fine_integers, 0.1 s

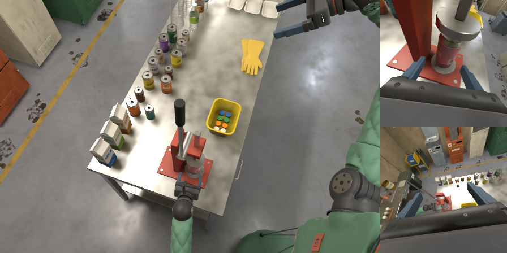R 509 -484 871, 82 15 -55, 11 -99 -10, 110. L 659 -209 104, 13 -86 -49, -99 -15 0, 86. Camera 549 171 1410, 14 -43 -89, -94 -33 2
50926,-48363,87137,-26485,-751,-14064,11000,65943,-20858,10430,17065,-14782,10047,8612

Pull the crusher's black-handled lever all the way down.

50975,-48473,87083,-26480,-753,-14066,11000,66737,-18190,14472,17752,-15640,9067,8612
